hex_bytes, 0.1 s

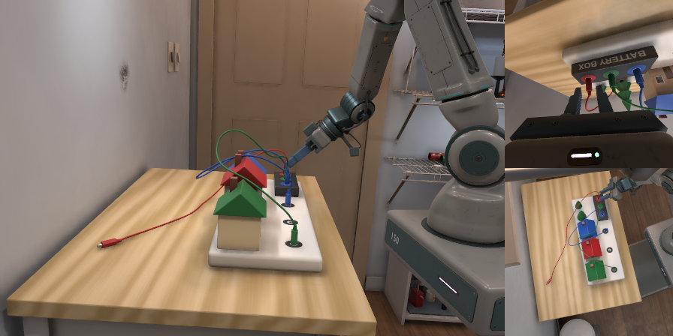R 121 257 1126, -69 71 15, -22 -1 -97, 27. Base. Camera 352, 1 24 97, 100 -5 0

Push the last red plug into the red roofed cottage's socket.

7718177247F985A8C3C05800800800
